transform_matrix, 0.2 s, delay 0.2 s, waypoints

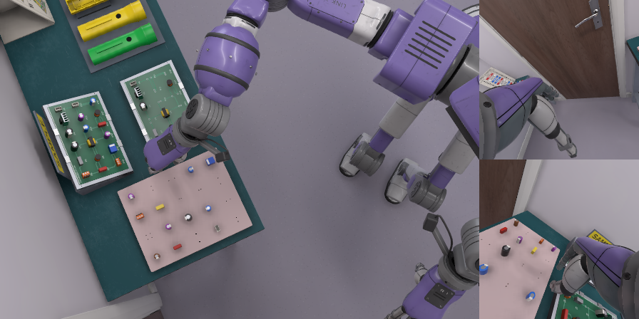R 510 -526 852, 3 -3 -100, 83 -55 4, 14, tips 15 26 124, 15 68 125, 6 43 73, -10 40 66. L 502 19 1021, 0 0 -100, -100 0 0, 96, tips 15 12 123, 21 -106 124, 4 -106 125, -13 -107 122. Base. Camera 639 -280 2048, -18 -9 -98, -53 85 2
right matrix: 0.551 0.834 0.031 0.510 0.835 -0.550 -0.029 -0.526 -0.007 0.042 -0.999 0.852; gripper: 0.014; thumb: 0.015 0.026 0.124; index: 0.015 0.068 0.125; middle: 0.006 0.043 0.073; ring: -0.010 0.040 0.066
left matrix: 0.001 -1.000 -0.004 0.502 -1.000 -0.001 0.004 0.019 -0.004 0.004 -1.000 1.021; gripper: 0.096; thumb: 0.015 0.012 0.123; index: 0.021 -0.106 0.124; middle: 0.004 -0.106 0.125; ring: -0.013 -0.107 0.122
base: 0.000 0.000 0.000

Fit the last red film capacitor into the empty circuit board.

right matrix: 0.566 0.824 0.036 0.571 0.824 -0.566 -0.021 -0.477 0.004 0.042 -0.999 0.851; gripper: 0.015; index: 0.014 0.068 0.125; middle: 0.006 0.044 0.074
left matrix: -0.001 -1.000 -0.001 0.502 -1.000 0.001 0.000 0.020 0.000 0.001 -1.000 1.020
